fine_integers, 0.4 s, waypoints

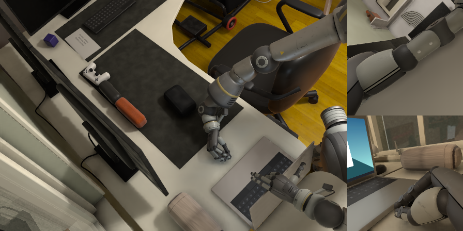R 658 -11 24, -57 63 -52, 58 76 30, 0, tips 12 35 104, 18 42 106, 3 41 105, -10 47 104, -18 44 91. L 552 158 187, 45 -45 -77, -55 54 -64, 0, tips 104 -16 34, 17 -27 81, 4 -29 84, -11 -93 101, -30 -101 75. Camera 686 521 1252, 11 -52 -85, -98 8 -18
65805,-1057,2371,-5286,-21421,-6948,0,1203,3482,10427,1799,4241,10561,309,4077,10523,-994,4731,10369,-1755,4422,9140,55211,15778,18681,-10526,25200,-9171,0,10361,-1585,3435,1669,-2684,8121,433,-2941,8375,-1063,-9345,10096,-2982,-10067,7516

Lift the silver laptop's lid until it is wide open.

65467,-1309,1499,-5454,-21324,-6714,0,1325,3870,10299,1764,3989,10509,325,4101,10478,-1046,4182,10188,-2341,4362,9182,55331,15868,18541,-10549,25244,-9113,104,10389,-1578,3443,1640,-2718,8094,470,-2856,8040,-1057,-9414,10108,-2980,-10083,7521
